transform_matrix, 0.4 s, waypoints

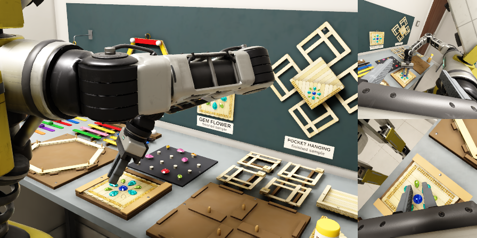R 309 -48 852, -30 37 -88, 78 63 0, 23. L 208 250 1233, 30 -93 -22, -94 -33 12, 110. Base. Camera -388 -503 1288, 88 35 -32, 37 -93 2
right matrix: -0.553 0.778 -0.298 0.309 0.683 0.628 0.373 -0.048 0.477 0.003 -0.879 0.852; gripper: 0.023
left matrix: 0.184 -0.937 0.297 0.208 -0.167 -0.328 -0.930 0.250 0.969 0.121 -0.216 1.233; gripper: 0.110
base: 0.000 0.000 0.000

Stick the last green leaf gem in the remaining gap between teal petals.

right matrix: -0.860 0.418 -0.294 0.352 0.395 0.909 0.135 -0.092 0.324 0.000 -0.946 0.855
left matrix: 0.184 -0.937 0.297 0.208 -0.167 -0.328 -0.930 0.249 0.969 0.121 -0.216 1.233
